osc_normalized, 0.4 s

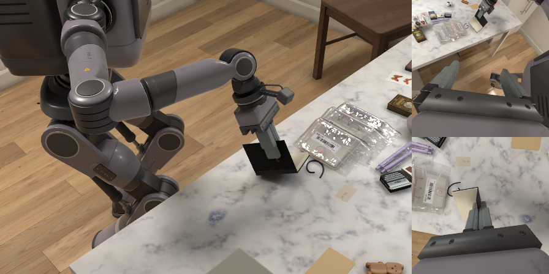R 470 -466 93, 36 -21 -91, -43 -90 4, 5. L 391 25 308, 6 -74 -67, -99 -10 2, 94. Camera 398 -1321 839, -7 77 -63, 100 4 -5

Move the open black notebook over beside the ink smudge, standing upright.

[-0.042, -0.178, 0.074, -0.189, -0.281, 0.282, 1.00, 0.000, 0.000, 0.000, 0.000, 0.000, 0.000, -1.00]
